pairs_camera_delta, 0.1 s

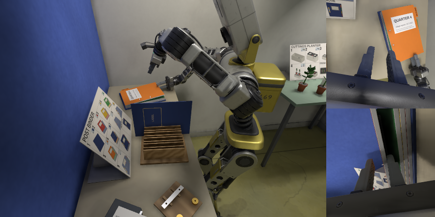R -36 -175 1404, -92 32 -23, 11 78 62, 24. L -69 -214 975, -40 54 74, 12 -77 62, 23. Base. Camera 1540, -2 -81 -59

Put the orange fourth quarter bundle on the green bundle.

R: position x=+26 y=-16 z=+9 rotation rx=+4.2 ry=-1.3 rz=-0.1 grip=+16 | L: position x=+16 y=+40 z=-35 rotation rx=-4.8 ry=+3.1 rz=-7.5 | base forward=+0 left=+0 turn_left=+0.0
